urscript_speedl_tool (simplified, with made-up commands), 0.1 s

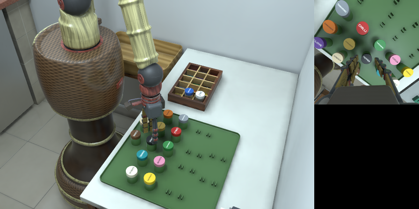R -17 873 815, 0 100 0, 35 0 -94, 56. Camera 1702, 0 66 75, 100 0 0

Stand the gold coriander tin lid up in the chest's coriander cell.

speedl(in_tool([0.081, -0.083, 0.000, 0.00, 0.00, 0.00]), a=5)
rq_move(148)
